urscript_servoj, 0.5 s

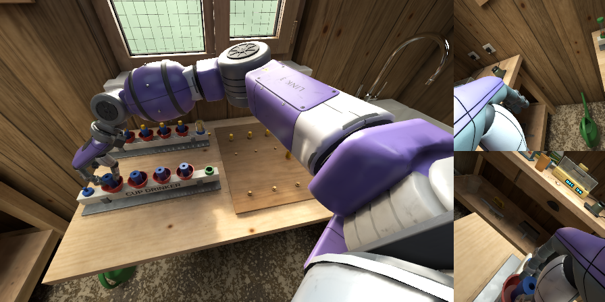R joints 120 27 -106 80 110 -41 -23, 576 -4 103, 0 0 -100, 38 92 0, 17, tips 16 29 124, 24 60 126, 7 63 125, -10 43 56. L joints 127 89 -63 121 91 -92 32, 400 361 341, 0 0 -100, -100 0 0, 96, tips 15 12 123, 21 -106 124, 4 -106 125, -13 -107 122. Torso joints 430. Base. Head -44 44. Camera 146 -57 476, 52 -50 -70, -69 -72 0
servoj([2.0873, 0.4718, -1.8506, 1.4013, 1.9168, -0.7233, -0.4017]) # right
rq_move(209) # right
set_thumb([0.016, 0.029, 0.124]) # right
set_index([0.024, 0.060, 0.126]) # right
set_middle([0.007, 0.063, 0.125]) # right
set_ring([-0.010, 0.043, 0.056]) # right
servoj([2.2224, 1.5517, -1.0932, 2.1124, 1.5807, -1.6009, 0.5604]) # left
rq_move(0) # left
set_thumb([0.015, 0.012, 0.123]) # left
set_index([0.021, -0.106, 0.124]) # left
set_middle([0.004, -0.106, 0.125]) # left
set_ring([-0.013, -0.107, 0.122]) # left
set_torso([0.430])
set_base([0.000, 0.000, 0.0000])
set_head([-0.7648, 0.7686])

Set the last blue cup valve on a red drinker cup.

servoj([2.0808, 0.4703, -1.8512, 1.3988, 1.9132, -0.7188, -0.4031]) # right
rq_move(193) # right
set_thumb([0.016, 0.025, 0.125]) # right
set_index([0.024, 0.064, 0.126]) # right
set_middle([0.007, 0.065, 0.126]) # right
set_ring([-0.010, 0.042, 0.056]) # right
